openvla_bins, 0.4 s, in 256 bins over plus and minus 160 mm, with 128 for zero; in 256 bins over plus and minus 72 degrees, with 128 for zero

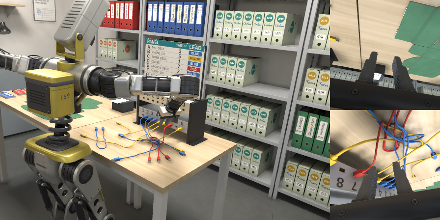R -7 72 1529, -32 65 70, -87 9 -48, 29. L -575 -99 1736, 27 73 63, -76 -24 60, 29. Base. Camera 647, 7 -95 -30

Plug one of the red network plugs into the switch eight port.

121 140 98 130 68 107 67 128 128 128 128 128 128 67 128 128 128
